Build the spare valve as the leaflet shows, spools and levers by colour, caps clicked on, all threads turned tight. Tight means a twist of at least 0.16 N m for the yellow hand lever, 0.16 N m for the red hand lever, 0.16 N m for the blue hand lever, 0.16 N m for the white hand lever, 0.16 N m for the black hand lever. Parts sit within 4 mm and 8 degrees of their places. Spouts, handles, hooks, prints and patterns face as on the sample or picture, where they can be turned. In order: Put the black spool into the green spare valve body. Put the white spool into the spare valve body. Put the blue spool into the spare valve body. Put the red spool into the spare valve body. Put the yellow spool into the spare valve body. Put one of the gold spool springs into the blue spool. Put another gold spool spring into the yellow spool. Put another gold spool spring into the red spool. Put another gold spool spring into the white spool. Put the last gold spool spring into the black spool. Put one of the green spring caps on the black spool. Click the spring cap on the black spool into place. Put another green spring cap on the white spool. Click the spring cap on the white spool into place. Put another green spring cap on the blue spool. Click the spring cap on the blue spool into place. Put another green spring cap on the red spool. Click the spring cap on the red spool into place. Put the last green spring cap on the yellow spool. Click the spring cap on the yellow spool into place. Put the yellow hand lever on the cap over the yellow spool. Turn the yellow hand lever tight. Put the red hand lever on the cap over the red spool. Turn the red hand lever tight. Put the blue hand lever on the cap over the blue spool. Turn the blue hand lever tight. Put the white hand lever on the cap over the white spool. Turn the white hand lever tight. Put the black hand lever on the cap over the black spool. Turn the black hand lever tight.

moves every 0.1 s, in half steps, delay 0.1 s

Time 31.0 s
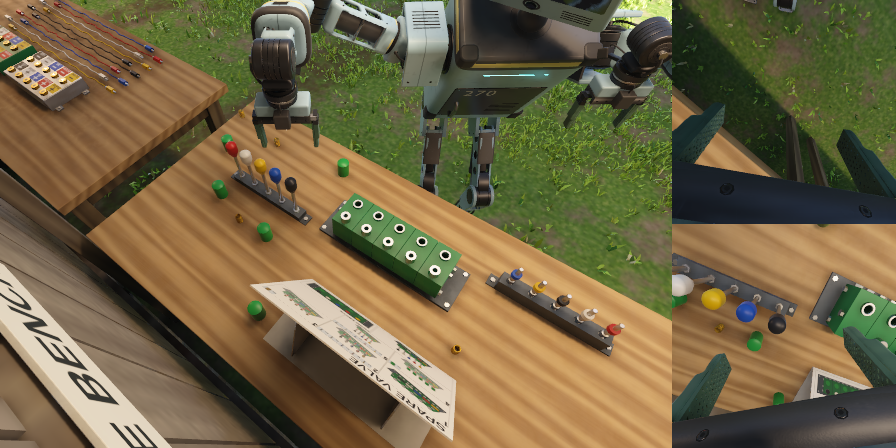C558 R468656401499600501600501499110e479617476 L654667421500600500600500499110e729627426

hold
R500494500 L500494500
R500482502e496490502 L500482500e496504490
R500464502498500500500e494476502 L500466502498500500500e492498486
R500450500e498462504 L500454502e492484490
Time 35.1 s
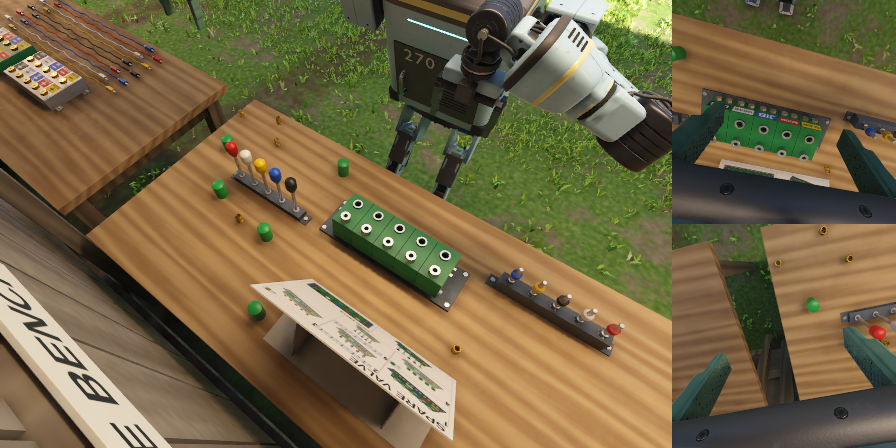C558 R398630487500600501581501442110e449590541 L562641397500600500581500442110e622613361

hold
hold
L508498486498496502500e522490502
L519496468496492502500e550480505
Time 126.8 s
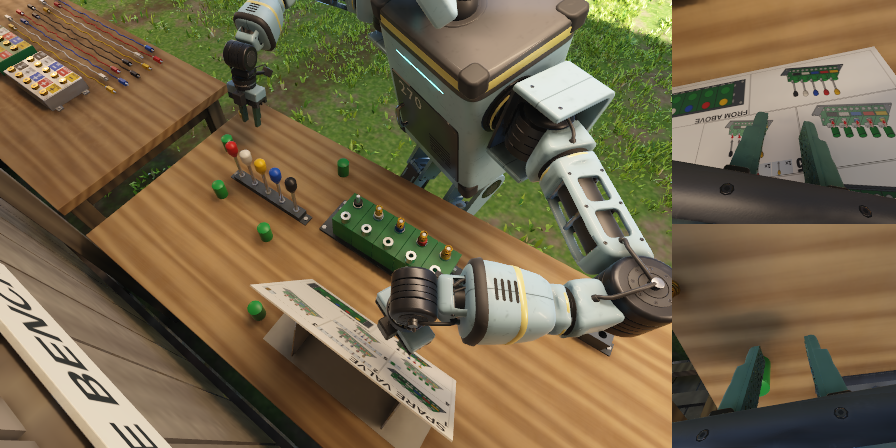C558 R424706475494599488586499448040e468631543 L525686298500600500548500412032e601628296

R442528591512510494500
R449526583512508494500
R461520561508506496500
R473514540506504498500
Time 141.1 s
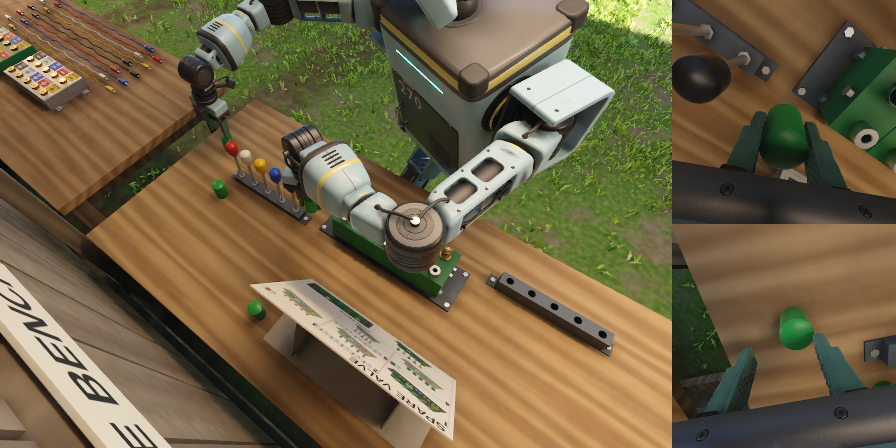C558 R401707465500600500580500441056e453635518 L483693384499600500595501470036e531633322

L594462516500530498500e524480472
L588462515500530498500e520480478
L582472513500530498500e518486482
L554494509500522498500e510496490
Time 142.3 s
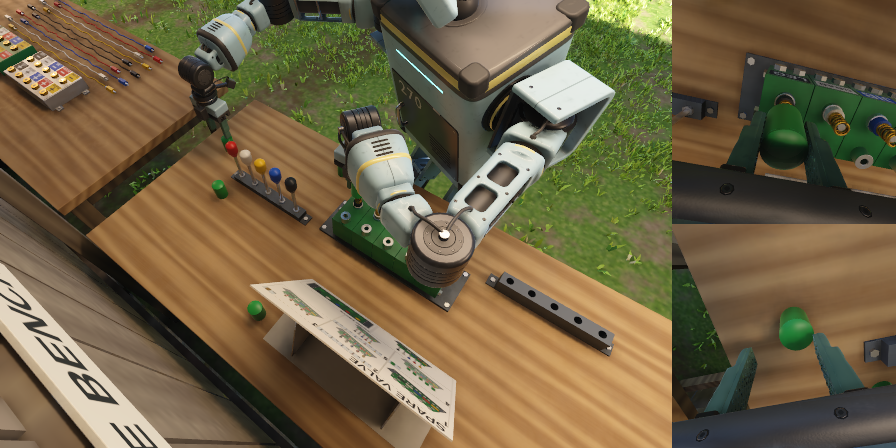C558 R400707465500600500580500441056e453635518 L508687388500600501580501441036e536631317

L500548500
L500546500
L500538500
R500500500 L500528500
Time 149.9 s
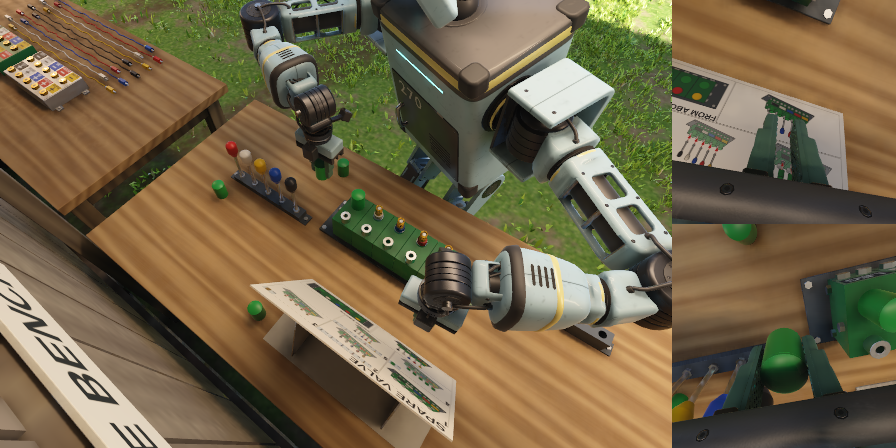C558 R489685402500600500580500440035e450628468 L539686304500600500586500448015e615629298

R583468439e530484408
R585468439e538482409
R585468439e543482411
R581476441e547486417
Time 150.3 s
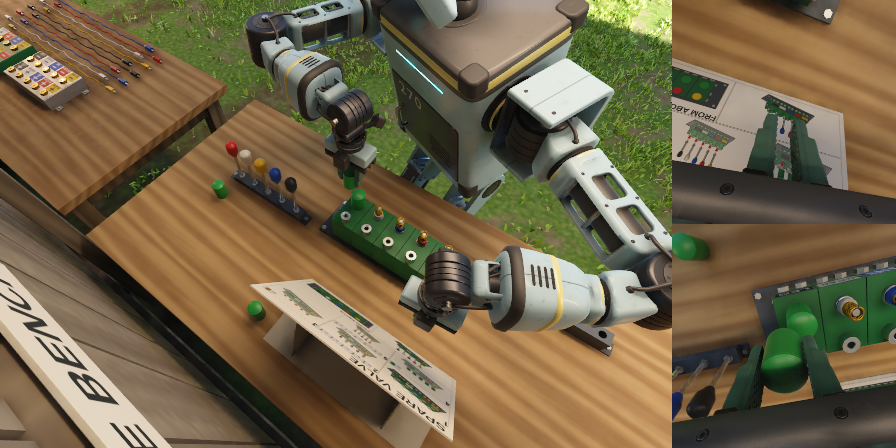C558 R507678389499600500580501440035e458624448 L539686304500600500586500448015e615629298

R573504447e547502427
R561534455e543516441
R536544475
R512538492
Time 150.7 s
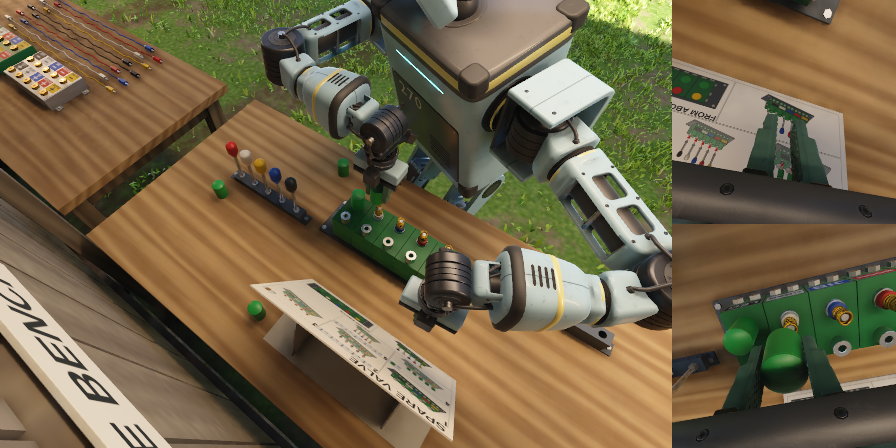C558 R520683379499600500580501440035e467626435 L539686304500600500586500448015e615629298

R502522500
hold
hold
hold
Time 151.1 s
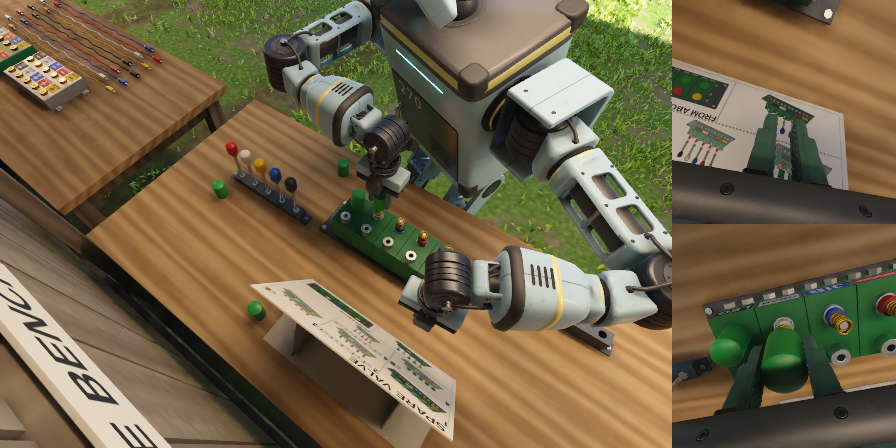C558 R520685379500600500580500440035e467628435 L539686304500600500586500448015e615629298

R498508500
R498518500502500498500
R500536500
R500548500
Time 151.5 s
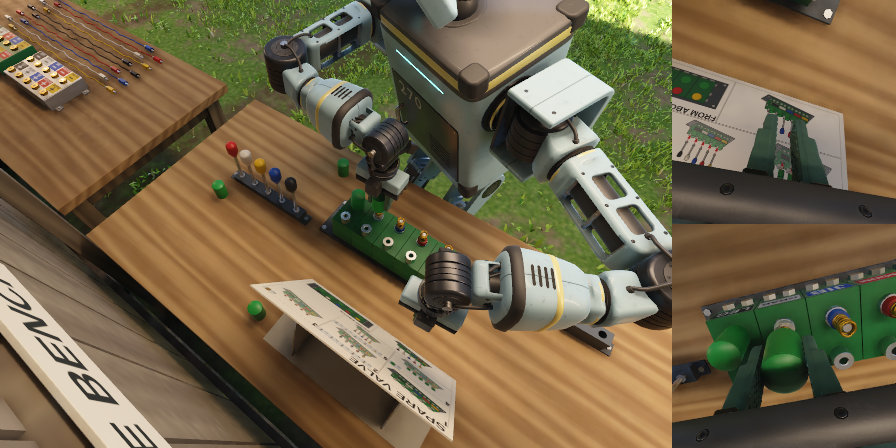C558 R520690379501600501580500440035e467630435 L539686304500600500586500448015e615629298

R500546500
R500534500
R500526500
R500520500
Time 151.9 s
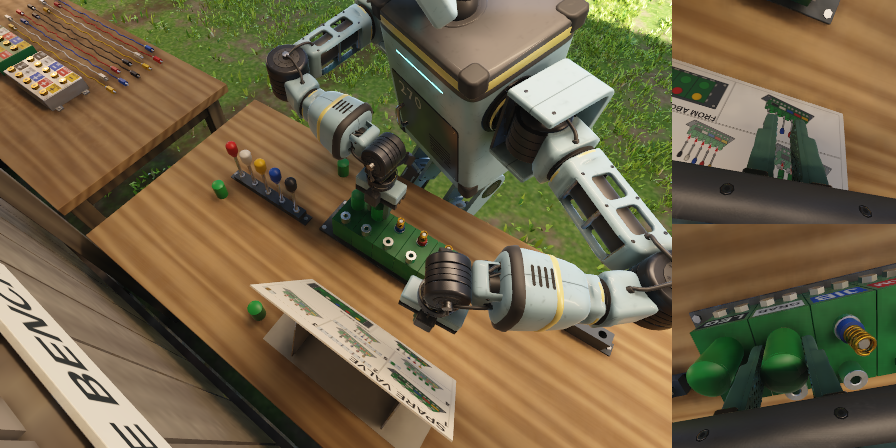C558 R520698379501600501580500441035e468635435 L539686304500600500586500448015e615629298

hold
hold
R498502500500500500512
hold
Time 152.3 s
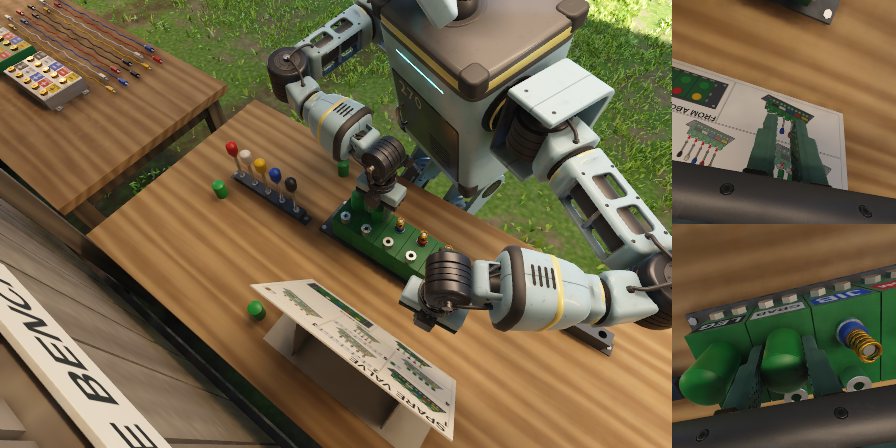C558 R520699379501600501580500440044e468636435 L539686304500600500586500448015e615629298

hold
R500500500
R500498500
R500488500
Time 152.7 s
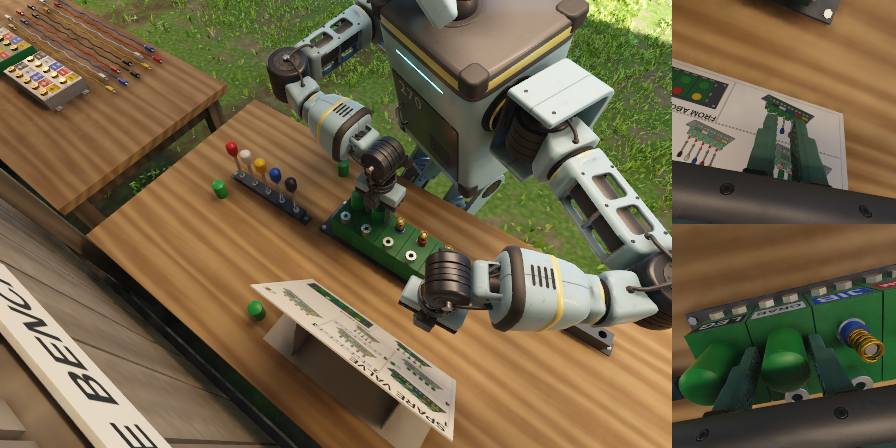C558 R520699379501600501580500440047e468636435 L539686304500600500586500448015e615629298

R500476500
R500458500500500502500
R500444498e498462498
R502450498
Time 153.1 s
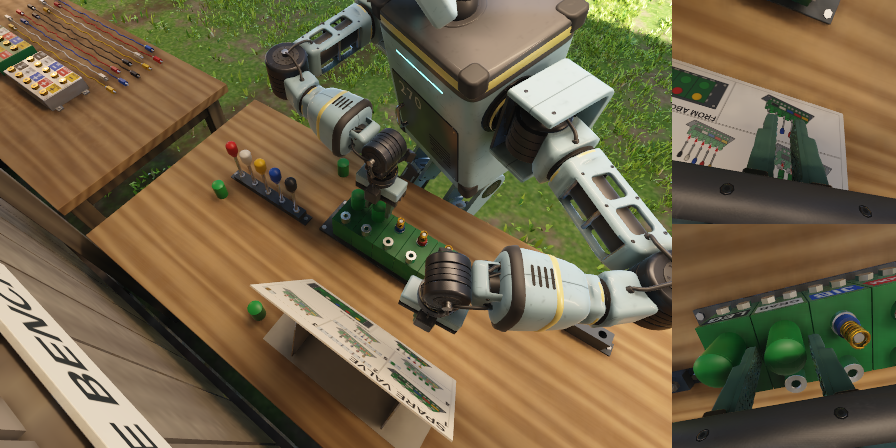C558 R520692379500600500580500440047e468633435 L539686304500600500586500448015e615629298

R500466500
R500486500
R500496500498500500500
R500500500
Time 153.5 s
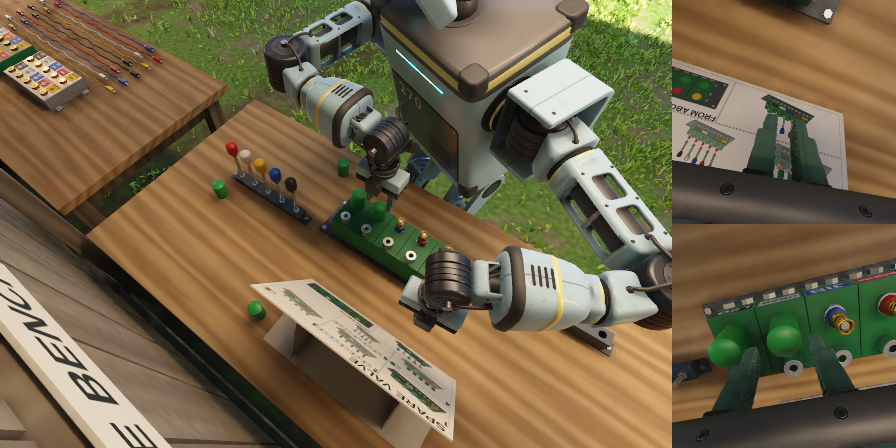C558 R520686379500600500580500440047e467628435 L539686304500600500586500448015e615630298

R500500500500500500467
hold
R500500500
hold
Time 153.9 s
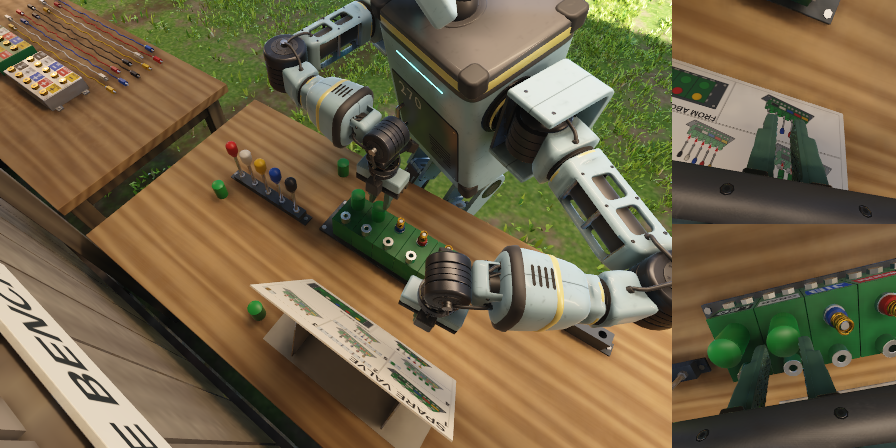C558 R520686379500600500580500440022e467628435 L539686304500600500586500448015e615629298

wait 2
R500502500
R500510500
R500518500
R500522500
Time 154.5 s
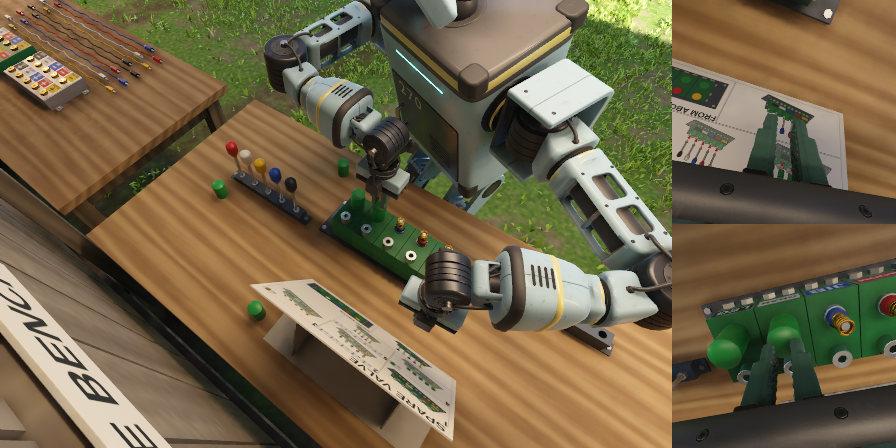C558 R520687379500600500580500440014e467629435 L539686304500600500586500448015e615629298

R500524500
R500526500
R500532500
R500534500
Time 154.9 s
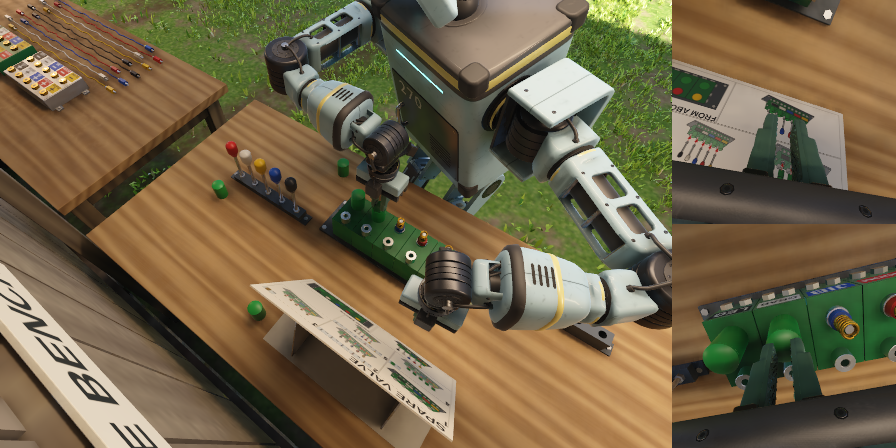C558 R520689379500600500580500440015e468630435 L539686304500600500586500448015e615629298

hold
hold
hold
R500516500
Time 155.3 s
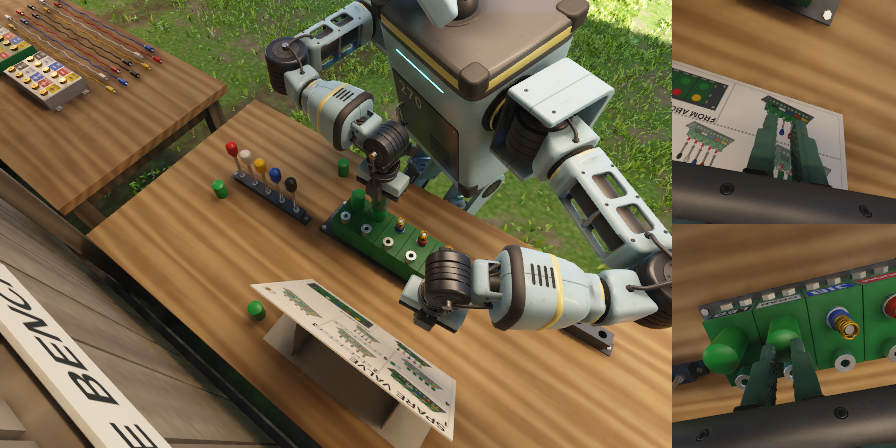C558 R520689379499600500580500440015e468630435 L539686305500600500586500448015e615630298

R498494502 L498496498
R496454506 L498482502
R490414514 L496468516
R473410536e475446538 L487472550e478488494
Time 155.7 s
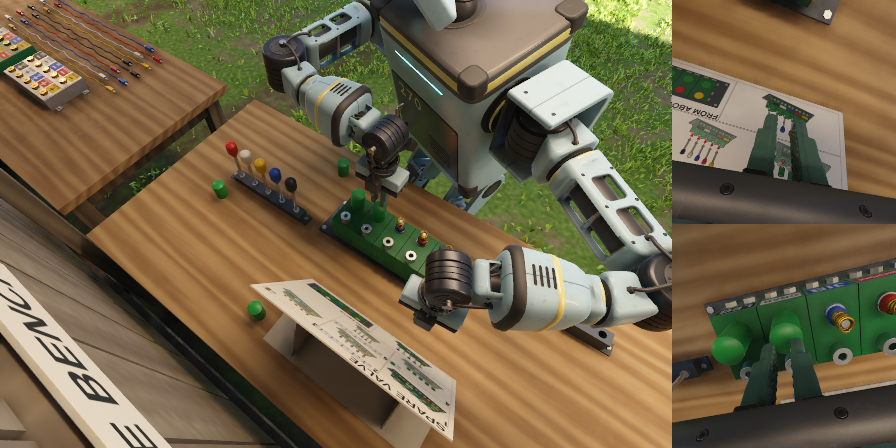C558 R519682380500600500580500440014e467628435 L539684305500600500586500448015e615629298

R455426559500498500500e461454561 L475484582500502500500
R441454575 L466498597
R433476585500498500500 L464506605500502498500
R433488587500496500500 L466508605
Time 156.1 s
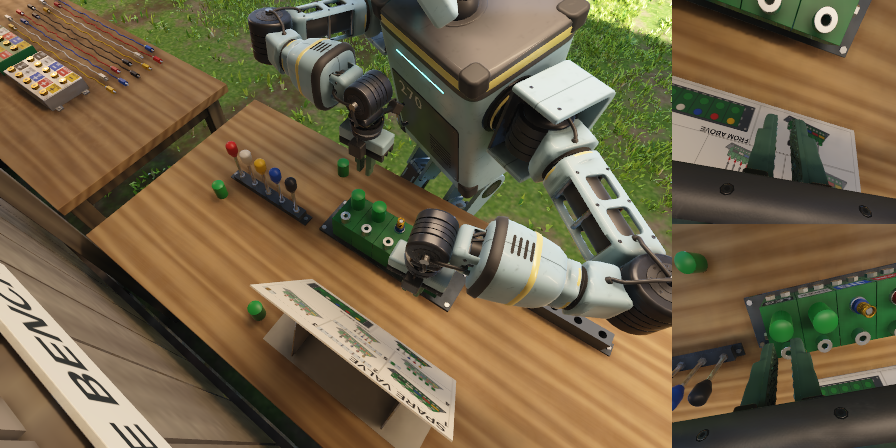C558 R507668396499600499581500441014e456619453 L532681325500600500585500447015e602629296

R433490589 L466508607502502500500
R433490589502498500500 L468508605502504500500
R433490587 L468508605e392504510
R433490587502498500500 L466508605500502500500e386502518
